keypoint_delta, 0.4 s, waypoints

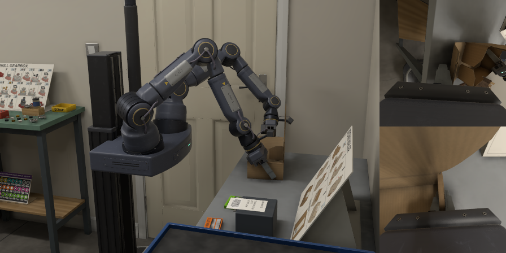R 300 662 1618, 55 83 -13, -22 0 -97, 9. L 343 665 1924, -12 78 -62, -15 -63 -76, 0. Base. Camera 684, -1 28 96, 100 3 0

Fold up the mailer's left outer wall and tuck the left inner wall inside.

R498511502503496495505497504 L496497482502507507502506508 B500500500
